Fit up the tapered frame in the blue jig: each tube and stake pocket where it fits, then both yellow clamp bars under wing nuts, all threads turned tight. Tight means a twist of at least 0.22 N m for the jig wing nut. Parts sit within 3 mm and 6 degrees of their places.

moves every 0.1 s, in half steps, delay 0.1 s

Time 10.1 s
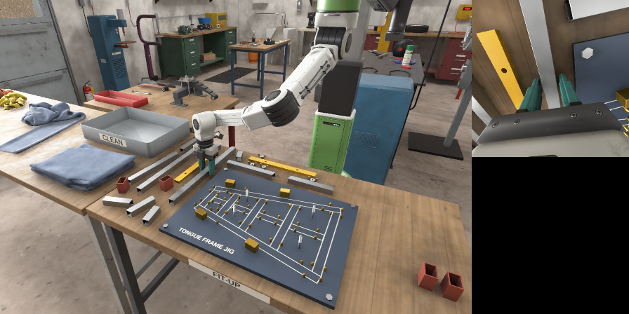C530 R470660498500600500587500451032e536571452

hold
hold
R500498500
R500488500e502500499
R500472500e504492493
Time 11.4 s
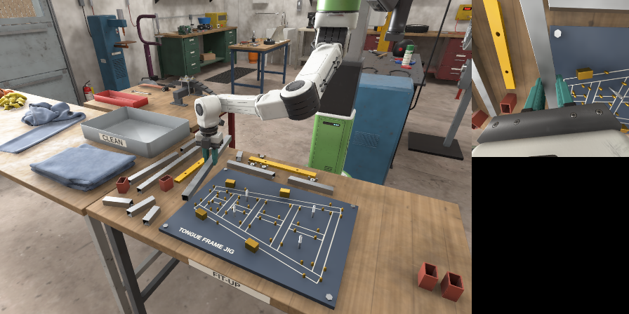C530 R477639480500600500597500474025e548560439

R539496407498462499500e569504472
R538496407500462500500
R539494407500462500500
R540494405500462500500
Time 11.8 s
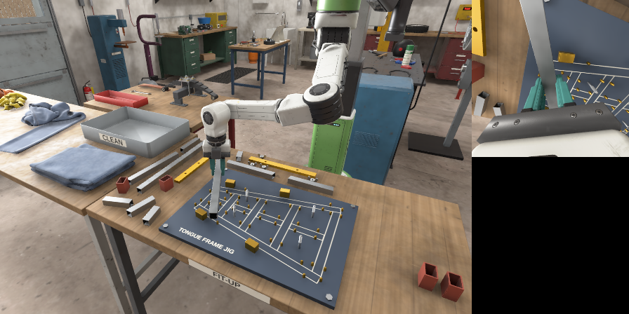C530 R485639461500600500600500502025e562561433

R539496407500462500500
R538496407498462499500
R538496407498462499500
R539494407500462500500
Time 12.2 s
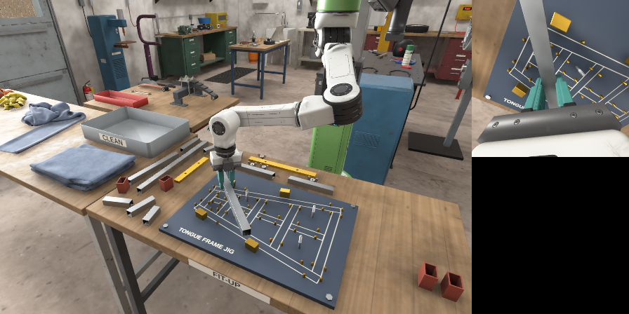C530 R493639444500600500596500527025e575560429

R540494405500462500500
R538494407498462499500
R538496407498464499500
R539502409498464499500e531508501
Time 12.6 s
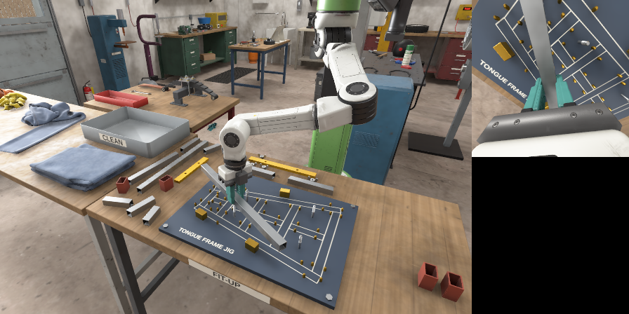C530 R502639422500600500583500555025e584559428

R538512411498464499500e524512503
R533522422500468500500
R523530444500478500500
R513534468500488500500
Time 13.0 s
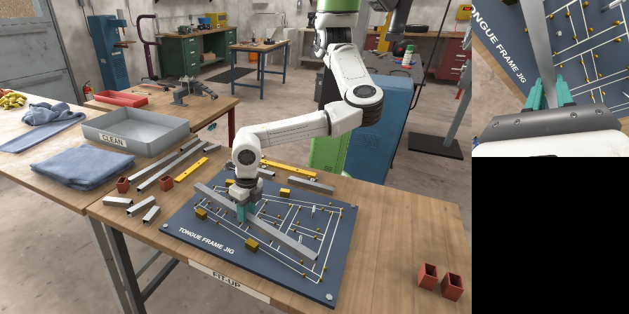C530 R509643405500600500568500574025e588561428

R505524489
R501510498498498501500
hold
R499496502500500500500
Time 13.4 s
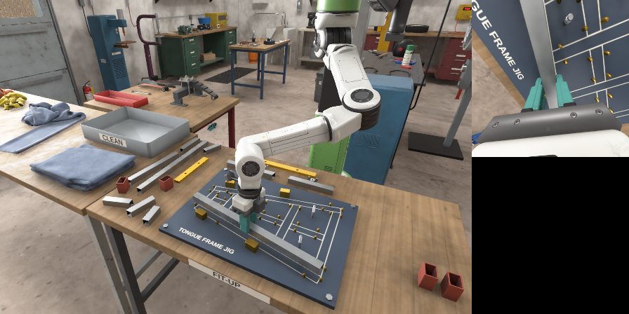C530 R510648402500600499565501576025e588564429

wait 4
R500494500
hold
hold
R502498501
R502504501
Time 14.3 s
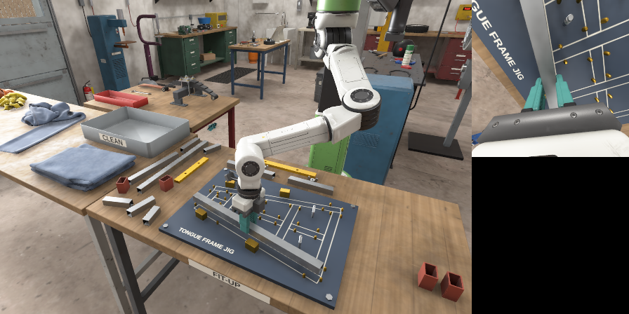C530 R510648402500600500565500576025e588564429

R502514501
R500518500
R500516500
R500510500500498500500
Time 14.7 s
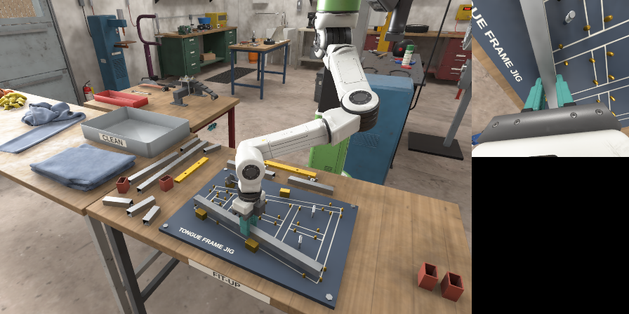C530 R510652402500600500565500576025e587566430

R500508500
R500508500
R500508500
R500508500
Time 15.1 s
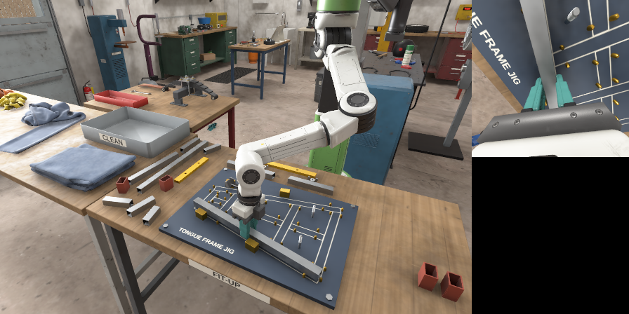C530 R510655402500600500564500577025e586567430

R500504500
R500500500
hold
R500496500
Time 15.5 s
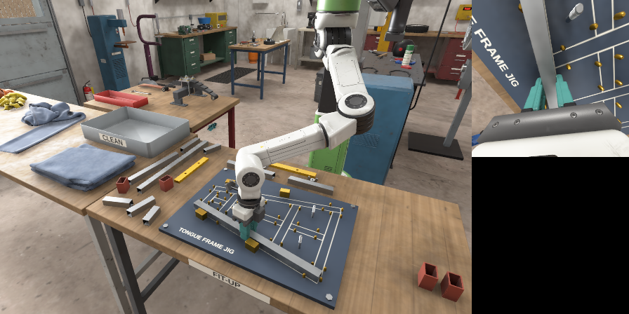C530 R510657402500600500564500577025e586568431

hold
hold
R500500500500500500517
hold
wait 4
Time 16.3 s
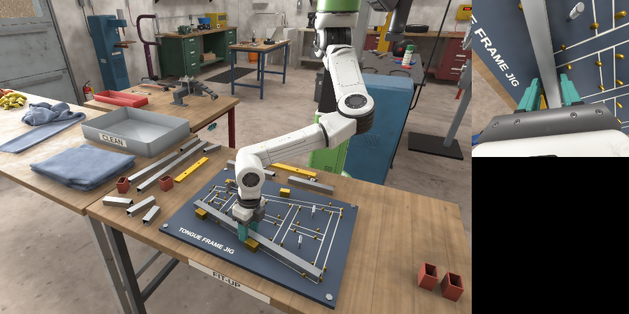C530 R510657402500600500564500577042e586568431

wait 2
R500486500
R499470502
R499444502
R498422508500498500500
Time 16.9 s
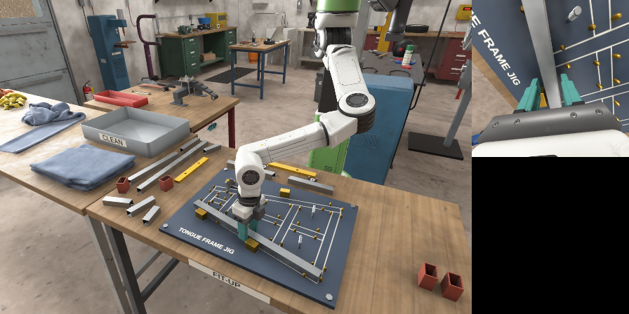C530 R510654402500600500564500577042e586567430

R489408522500490500500
R479408542502484501500
R466428565502476501500e495480494
R458452581500468500500e481498501
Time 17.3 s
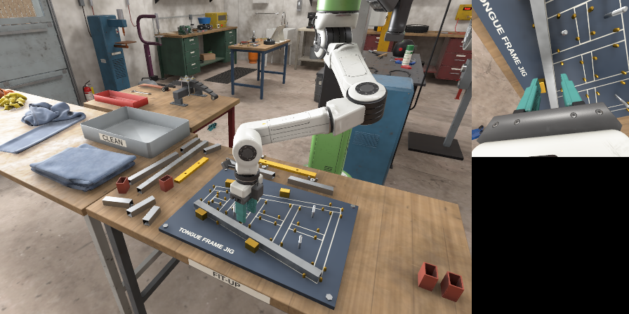C530 R508637407500600500560500580042e589558427

R451478596501464498500e467512505
R450492600501462498500e458518509
R448498599500462500500e453524511
R448500599500462500500
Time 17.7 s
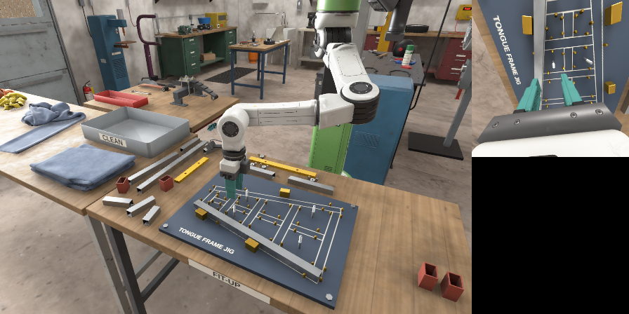C530 R499630425500600500538500592042e583560428

R448500601502460501500
R448500601500460500500
R450500600500462500500
R450500600500462500500
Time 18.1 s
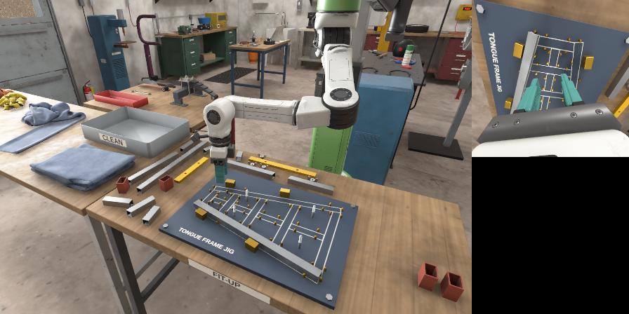C530 R488630445500600500511500599042e572565431

R448500599500460500500
R448500599500460500500
R450500600499462502500e431528543
R450498600499462502500e432526547
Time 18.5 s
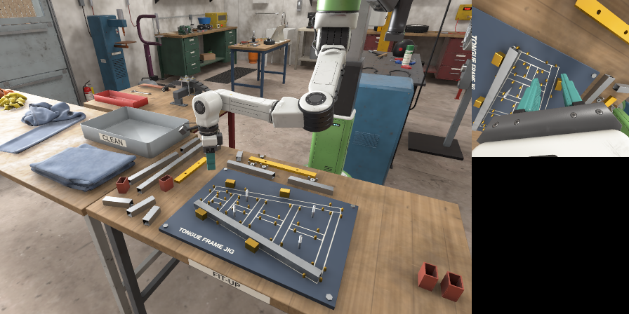C530 R477630466501600500484500599042e558569438

R450500600500462500500e429522552
R448498599500462500500
R448500599500462500500
R448498599499460502500
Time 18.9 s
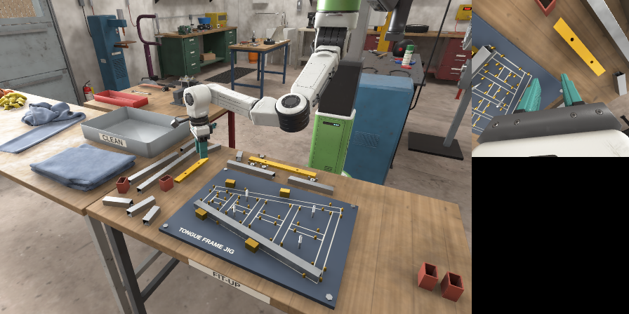C530 R466630487500600500458501591042e543574448

R450500600502460501500
R450500600502462501500
R448500599499462502500
R448500599499462502500
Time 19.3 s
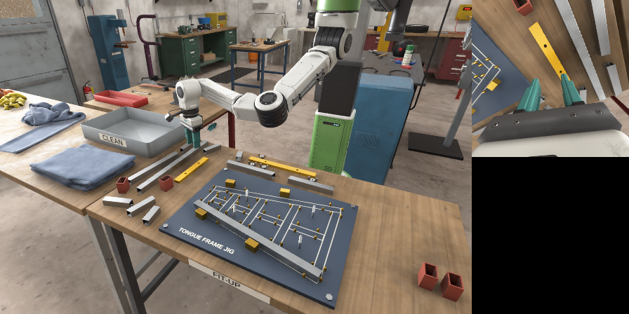C530 R456630507501600500434500575042e528575462

R452504594500464500500
R456508585500468500500
R466512567499474502500
R476514547499482502500
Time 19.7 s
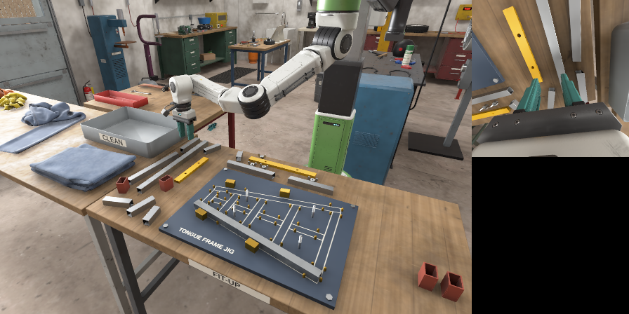C530 R447631525501600500419501558042e516574479

R486512525500490500500
R495508511
hold
R500502500501500502500
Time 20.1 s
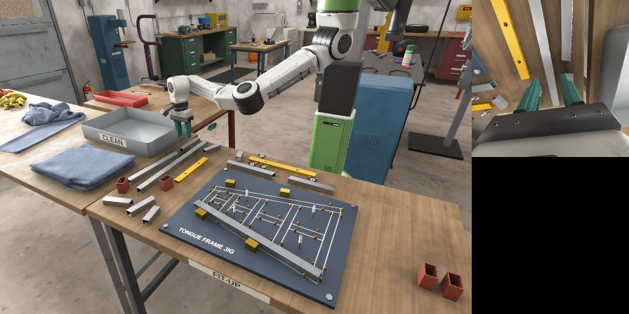C530 R442634533501600499412501548042e513574486

hold
hold
hold
R496506491
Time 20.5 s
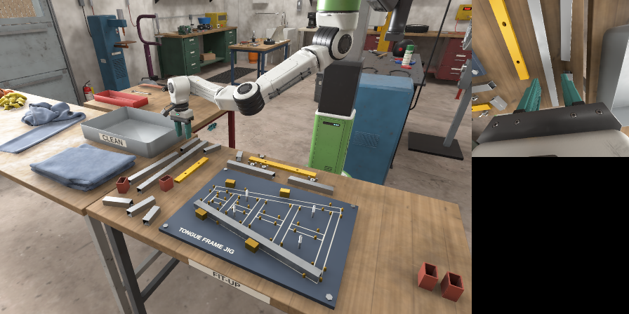C530 R442634533500600500412500548042e514574486

R492514479
R484530462
R478544448
R472560438
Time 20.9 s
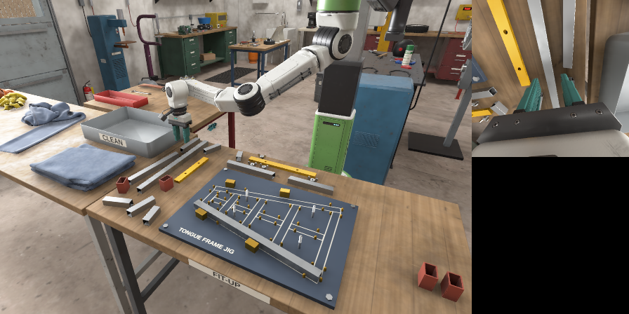C530 R440639528500600500412500548042e514575485

R472568438
R480570455
R489566474
R496554491
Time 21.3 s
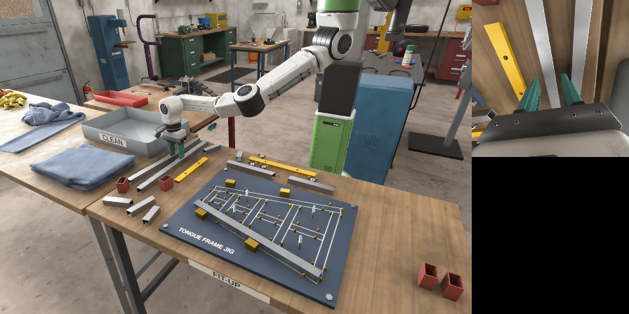C530 R435652517500600500412500548042e514576487

R499540496
R500522500
R500510500
R500502500
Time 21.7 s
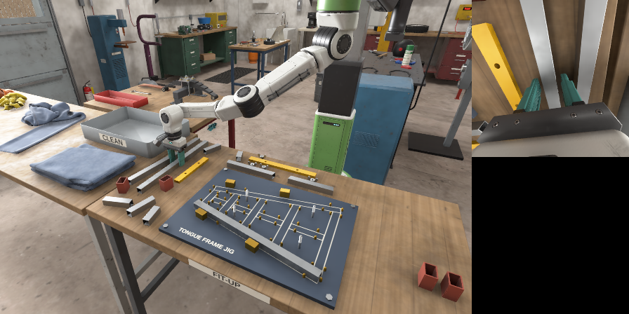C530 R434660516500600500412500548042e514579491

hold
hold
R500500500500500500460
R500500500500500500460
R500498500500500500460
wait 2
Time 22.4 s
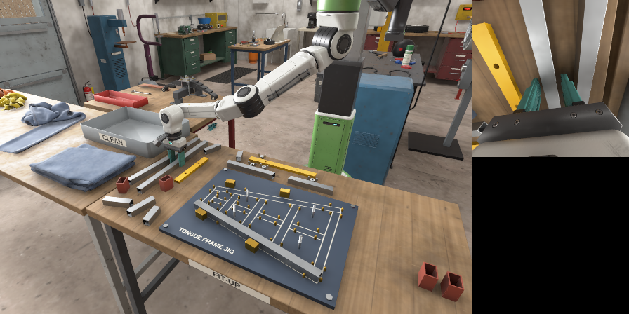C530 R434660516500600500412500548040e514579492

R500500500500500500464
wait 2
R499498502
R500488500
R502472501
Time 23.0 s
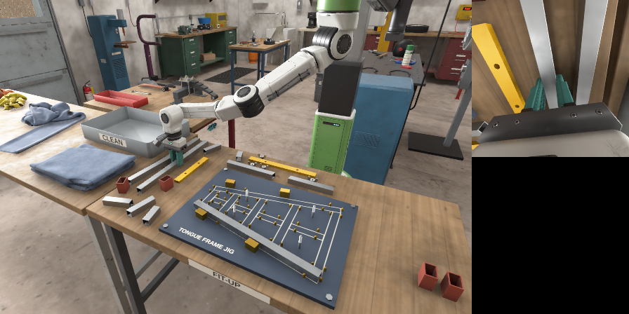C530 R434660516500600500412500548025e514579492

R502442499
R506420495500504500500
R524408482500510500500
R547414468500518500500e534494420
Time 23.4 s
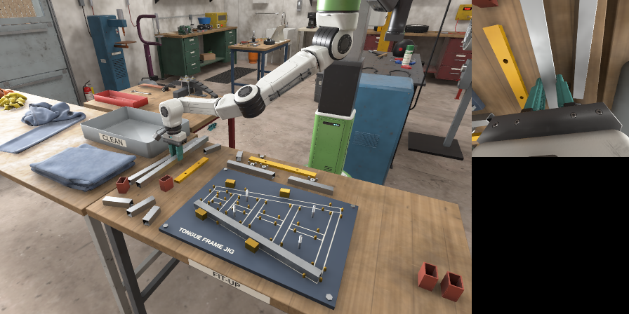C530 R435651516500600500413500549025e515577486

R570442454501526498500
R585472445501532498500
R593492439501534498500
R593496439500536500500
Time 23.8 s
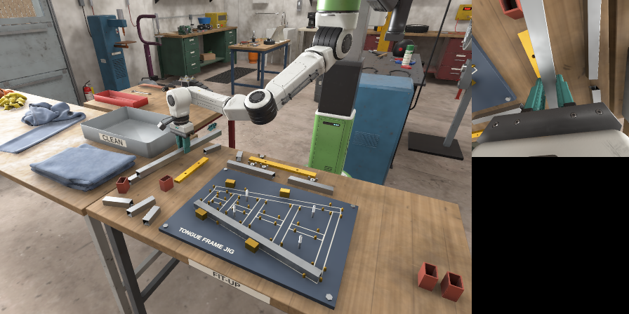C530 R448639507500600500423500564025e525577469

R593496439501536498500
R595496440501534498500
R595496440501534498500
R595496440501534498500
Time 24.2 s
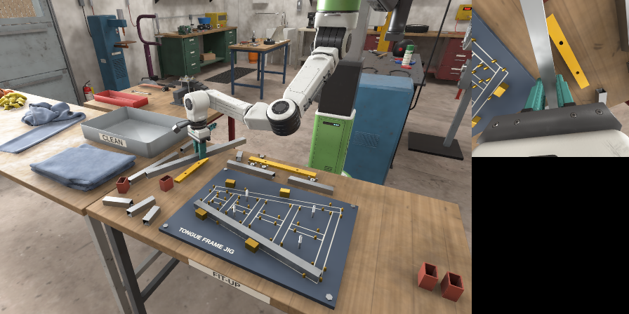C530 R465639496500600500440500580025e542580453

R593496439501534498500
R593496439500534500500
R593494439500534500500
R593494439501534498500
